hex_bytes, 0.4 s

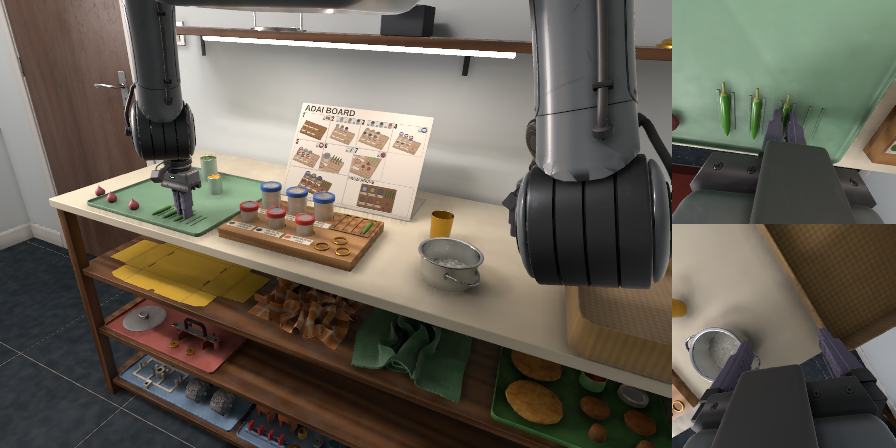R 385 330 654, 25 94 23, 66 0 -75, 94. L -395 470 1023, 0 100 1, 90 0 -43, 10. Base. Camera 1289, 1 43 90, 100 -3 0

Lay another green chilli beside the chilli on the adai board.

8008008008008008000008368AD5D08008007E3E9B800800800
